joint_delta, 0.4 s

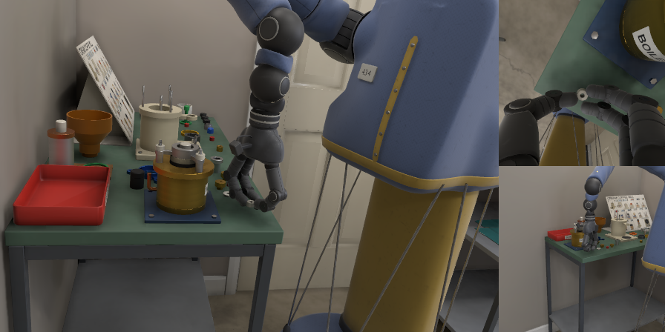R joints 117 10 -120 126 -55 9 -80, 531 54 20, -1 -1 -100, 21 -98 0, 7, tips 0 -18 158, 15 16 160, -15 9 159. Torso joints 624. Camera 1015 742 400, -53 -78 -33, -85 52 13

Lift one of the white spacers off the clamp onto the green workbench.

R484494487496507478497497t500501499i500498499m500500500 T501
